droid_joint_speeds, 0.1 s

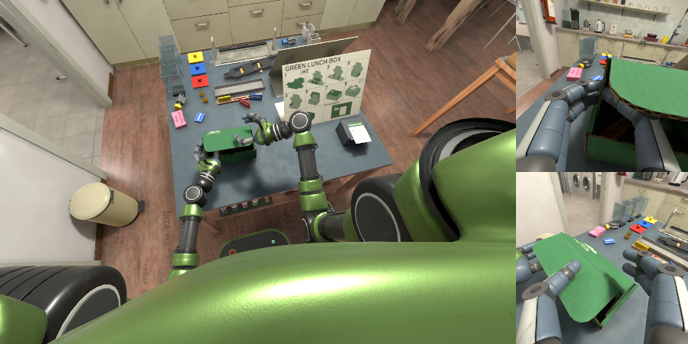R joints 6 0 112 69 -100 27, 556 -72 209, 69 62 -36, 71 -69 17, 60, tips 0 -39 146, 12 38 146, -12 37 147. L joints -15 -16 103 91 -23 3, 567 92 128, 99 4 -11, 5 -100 4, 0, tips 0 6 141, 12 -7 143, -12 -8 145. Torso joints 578. Base. Camera 90 -16 821, 39 -10 -91, -26 -97 0

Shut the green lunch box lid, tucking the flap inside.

[-0.05, -0.04, -0.11, -0.03, 0.10, -0.12, 0.44, 0.000, 0.000, 0.000, 0.000, 0.000, 0.000, 0.000, 0.000, 0.000, 0.00, 0.00, 0.00, 0.00, 0.00, 0.00, 1.00, 0.000, 0.019, 0.014, 0.000, -0.020, 0.012, 0.000, -0.019, 0.008, 0.000, 0.000, 0.000, 0.00]
